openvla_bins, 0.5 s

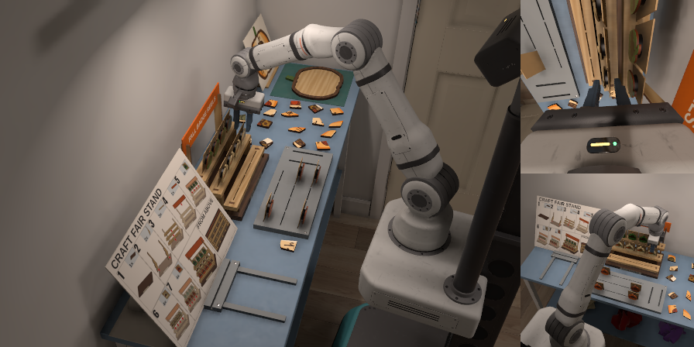R -54 -144 1810, -7 73 68, -96 -24 16, 26. Camera 2010, -1 -76 -65

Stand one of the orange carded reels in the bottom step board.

155 141 87 128 128 128 59
